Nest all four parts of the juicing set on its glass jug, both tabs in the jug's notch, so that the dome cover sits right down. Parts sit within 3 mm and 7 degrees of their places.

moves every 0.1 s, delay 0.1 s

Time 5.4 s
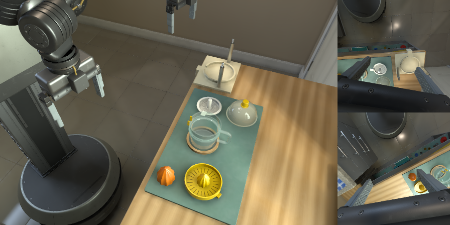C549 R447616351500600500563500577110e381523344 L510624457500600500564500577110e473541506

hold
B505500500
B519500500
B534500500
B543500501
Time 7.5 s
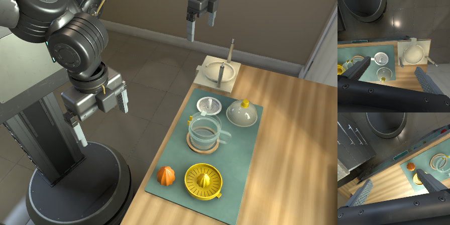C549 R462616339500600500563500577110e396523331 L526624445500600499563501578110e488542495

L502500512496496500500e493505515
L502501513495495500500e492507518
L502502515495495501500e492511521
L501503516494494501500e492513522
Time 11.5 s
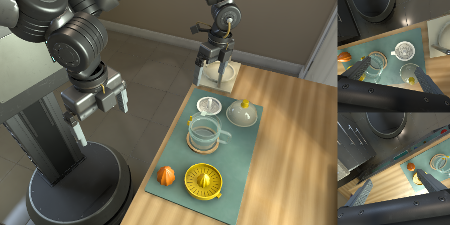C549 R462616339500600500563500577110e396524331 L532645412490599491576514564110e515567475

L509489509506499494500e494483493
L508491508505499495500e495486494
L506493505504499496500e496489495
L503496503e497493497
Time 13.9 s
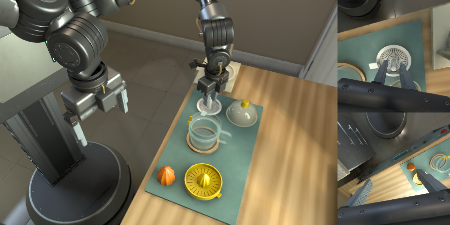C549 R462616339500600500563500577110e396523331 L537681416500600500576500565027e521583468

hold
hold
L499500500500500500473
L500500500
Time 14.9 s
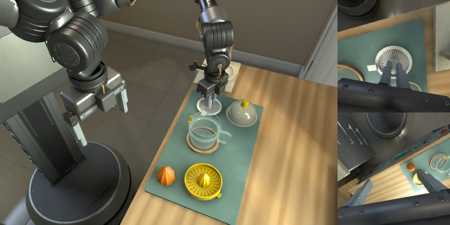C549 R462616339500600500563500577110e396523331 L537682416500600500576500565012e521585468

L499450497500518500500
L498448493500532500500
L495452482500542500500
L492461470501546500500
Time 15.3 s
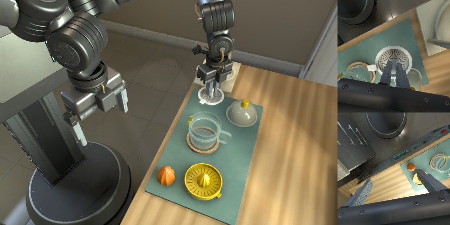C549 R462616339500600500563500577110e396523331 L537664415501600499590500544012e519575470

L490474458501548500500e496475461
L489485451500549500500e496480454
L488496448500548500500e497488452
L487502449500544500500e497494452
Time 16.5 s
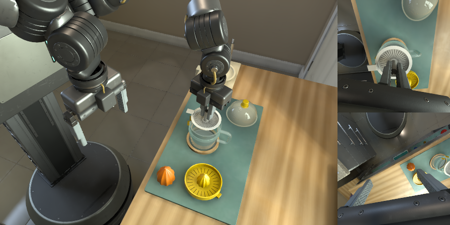C549 R462616339500600500563500577110e396524331 L528655379500600499575500434012e515564436

L500519500500500500500
L500523500
L500522501
L500516500
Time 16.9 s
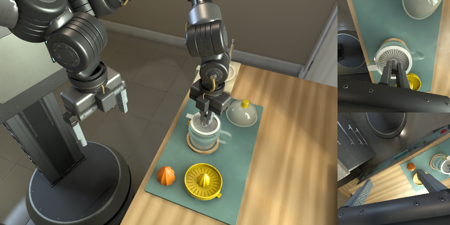C549 R462616339500600500563500577110e396524331 L528662378500600500574500433012e517569435

L500512500
L500509499
hold
hold
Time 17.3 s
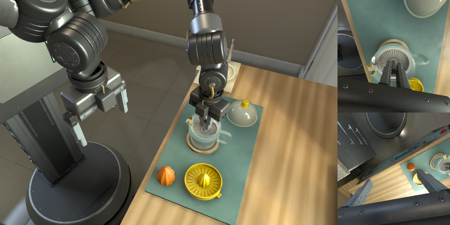C549 R462616339500600500563500577110e396524331 L528668378500600499574500433012e518573434

hold
L499500501500500500516
hold
L500500500
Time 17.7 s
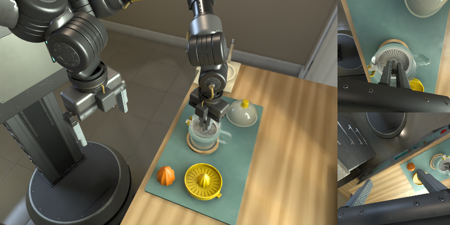C549 R462616339500600500563500577110e396524331 L528668379500600499574500433019e518573434

hold
hold
hold
L499481497
L499463492500500500536
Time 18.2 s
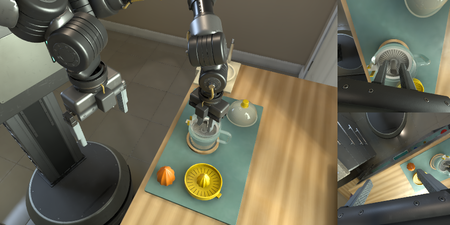C549 R462616339500600500563500577110e396524331 L528669378500600499574500433028e518573434

L497463475
L495476458
L494493446
L495507443
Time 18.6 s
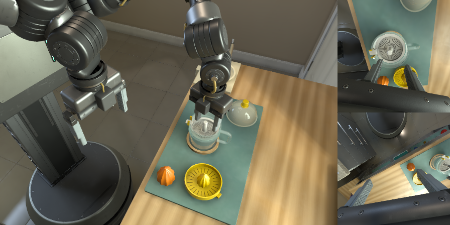C549 R462616339500600500563500577110e396524331 L527655369500600499574500433061e514566427

L495518445
L495523449
L496528459500500499500
L497529471
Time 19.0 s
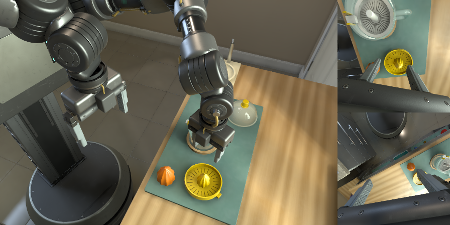C549 R462616339500600500563500577110e396524331 L525661346499600500574500433064e506574403

L499520485
hold
hold
hold
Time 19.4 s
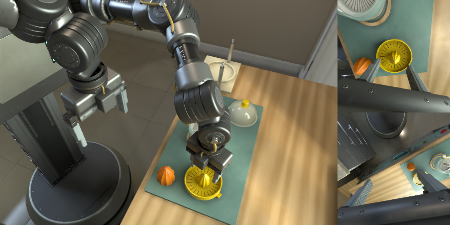C549 R462616339500600500563500577110e396524331 L524669338500600500574500433064e502581394

hold
hold
L501500499
hold
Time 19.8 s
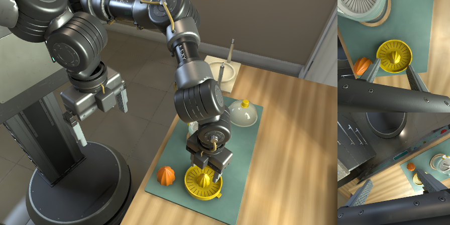C549 R462616339500600500563500577110e396524331 L524669338500600500574500433064e502581395

hold
hold
L500518500
L500534500500500500489
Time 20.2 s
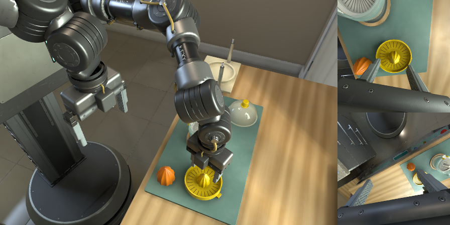C549 R462616339500600500563500577110e396524331 L524669338500600500574500433064e502581394

L500538501
L500528500
L499515500
hold
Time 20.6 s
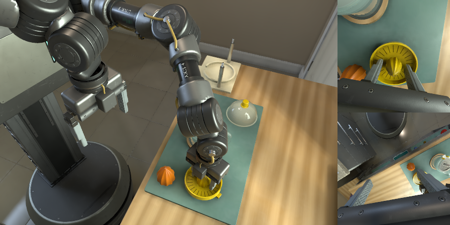C549 R462616339500600500563500577110e396524331 L524683338500600500574500433053e503590393

hold
L500500500500500500460
L501500500500500500460
L500500500500500500460
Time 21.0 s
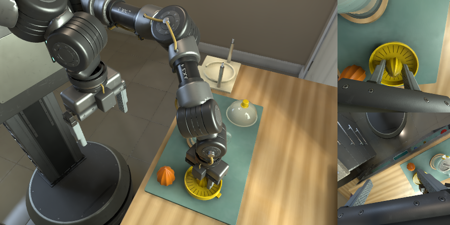C549 R462616339500600500563500577110e396524331 L524683338500600500574500433039e503591393

hold
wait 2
L500481500500503500500e499483503
L500463501500509500500
L500454501500525500500e497468506
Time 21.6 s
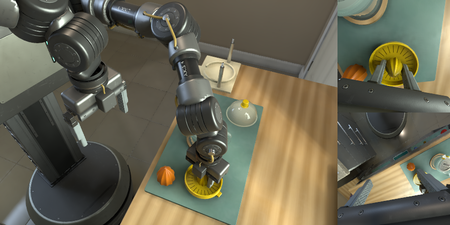C549 R462616339500600500563500577110e396524331 L524679338500600500572500431039e503589393

L499459503500540500500e496472504
L500465506500548500500e498474508
L501470510500551500500e500475512
L501475516500551500500e504478517
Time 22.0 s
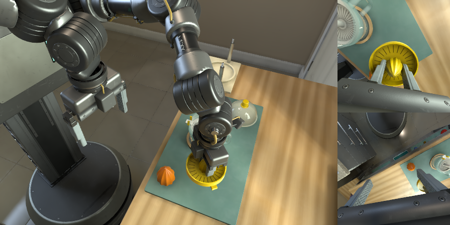C549 R462616339500600500563500577110e396524331 L524663340500600500523500403039e502576396

L502478521500551500500e507480521
L502483524500551500500e508482524
L503487526500551500500e509484526
L503491528501551500500e510488528
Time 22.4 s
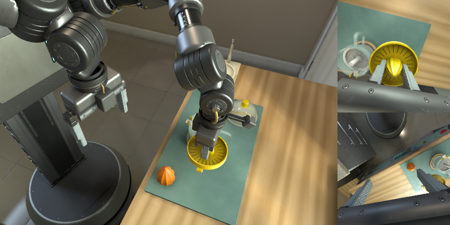C549 R462616339500600500563500577110e396524331 L525654349500600499451500413039e505567405

L502493529501550500500e512494528
L502496530500551500500
L503498530500551501500e510495529
L503501531500550501500e509496528
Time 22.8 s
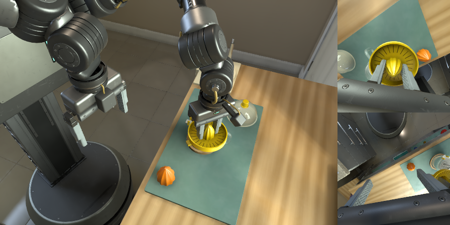C549 R462616339500600500563500577110e396524331 L526652361500600499405500469039e509563417

L503503532500548500500e511501530
L503505535500540500500e511502533
L502506534500528500500e509502531
L501503522500514500500
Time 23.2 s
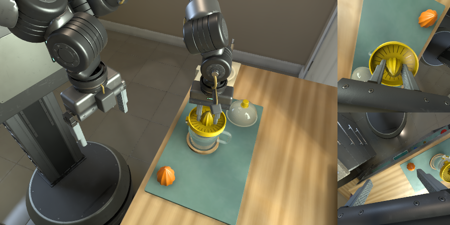C549 R462616339500600500563500577110e396523331 L527654375500600499405500530039e513563430

L500501508501505500500
hold
L500500499
L500500500
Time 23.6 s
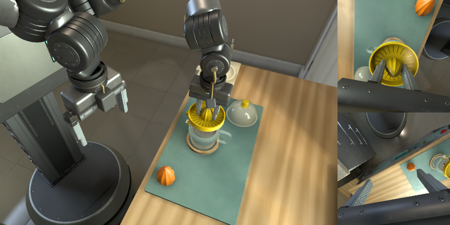C549 R462616339500600500563500577110e397523331 L527654378500600500407500538039e514563435

L501505500
L500510500
L500514499e505513499
L500515499e507517501
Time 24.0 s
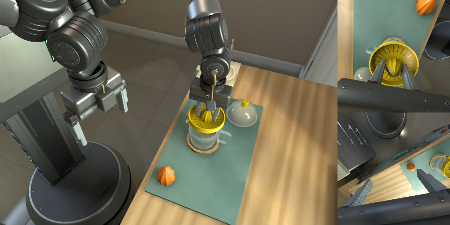C549 R462616339500600500563500577110e396523331 L528657378500600500407500537039e515564435

L500513500e506515501
L500509500
L499505500
L499501500
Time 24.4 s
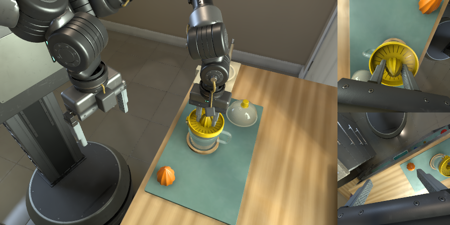C549 R462616339500600500563500577110e396523331 L528662378500600500407500537039e517570435

hold
hold
hold
L500500500500500500514
hold
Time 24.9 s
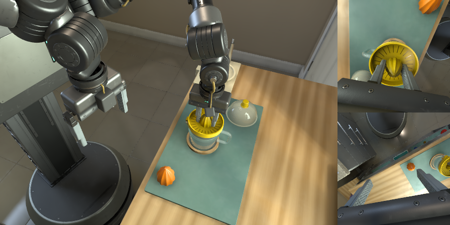C549 R462616339500600500563500577110e396524331 L528662378500600500407500537039e517570435

hold
hold
hold
hold
R491500489 L500484500
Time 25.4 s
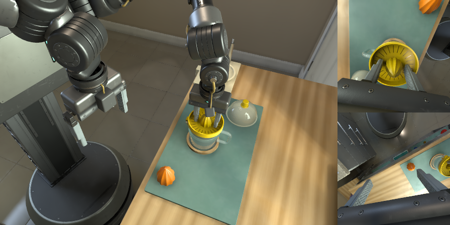C549 R462616339500600500563500577110e396524331 L528662378500600500407500537053e517570435

R481500477 L498468498
R473499468e478494476 L491460491
R470499465e476497470 L482464482500500500527
R470500464e476501466 L474479472
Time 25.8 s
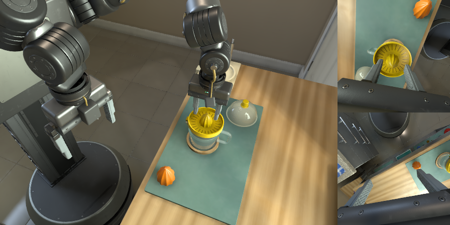C549 R454616329500600500563500577110e391522325 L526650376500600500407500537053e515564435

R472501465e476503466 L470496466
R476500470 L467509463
R481500477e482496492 L467515464
R488499487e490495502 L468520466
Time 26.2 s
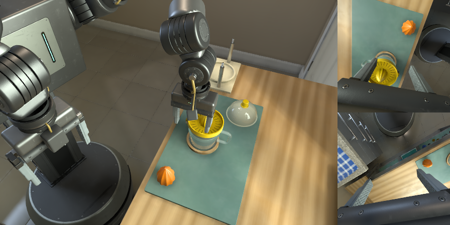C549 R444616317500600501563499577110e381522312 L515648364500600500407500537080e511561423

L470524468
L472528470
L474532472
L480532478
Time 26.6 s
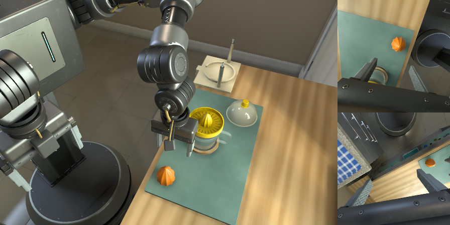C549 R441616314500600500563500577110e378521312 L501660349500600500407500537080e507568408

L487528486
L494517494
hold
hold
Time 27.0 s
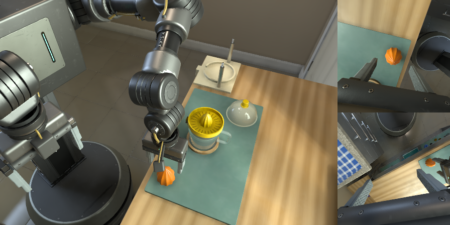C549 R441616314500600500563500577110e378521312 L496669343500600500407500537080e505576400

hold
hold
hold
L500513500
L500526500
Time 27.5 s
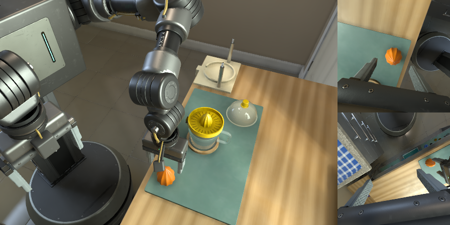C549 R441616314500600500563500577110e378521312 L496669343500600500407500537080e505576400

L500534501
L501533500500500499489
L500528500
L500519500
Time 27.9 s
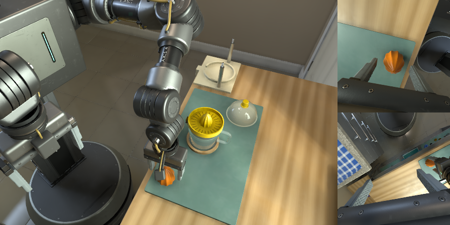C549 R442616314500600500563500577110e378521312 L496681343500600500407500537080e506584398

L500509501
hold
L500500500
L500500499500500500460
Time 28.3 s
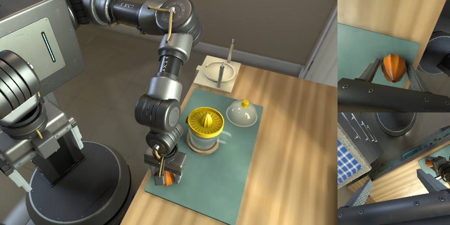C549 R441616314500600500563500577110e378521312 L496686344500600500407500537069e506588397

L500500500500500500460
L500500500500500500460
L500500500500500500490
L500500500500500500490
L500500500500500500490
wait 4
L500481500e498484502
